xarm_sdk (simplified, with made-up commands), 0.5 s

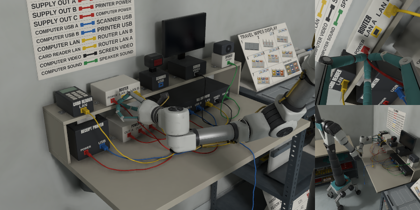R 710 -247 1038, 89 -43 -16, -14 7 -99, 2, tips 0 -8 200, 7 4 199, -6 3 199. Base. Camera 107 860 1621, 35 -84 -42, -93 -38 -1
arm.set_servo_cartesian([709.7, -246.8, 1038.0, -99.0, -0.1, -115.5])
arm.set_gripper_position(11)
arm.move_thumb(0.0, -8.4, 199.6)
arm.move_index(6.5, 3.8, 199.4)
arm.move_middle(-5.7, 3.5, 199.4)
base.move(0.0, 0.0, 0.0)

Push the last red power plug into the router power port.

arm.set_servo_cartesian([715.1, -249.8, 1037.2, -94.2, -0.2, -116.7])
arm.set_gripper_position(0)
arm.move_thumb(0.0, -6.2, 199.7)
arm.move_index(-0.5, 0.4, 197.2)
arm.move_middle(0.4, -0.4, 197.2)
base.move(-0.1, 0.0, 0.0)
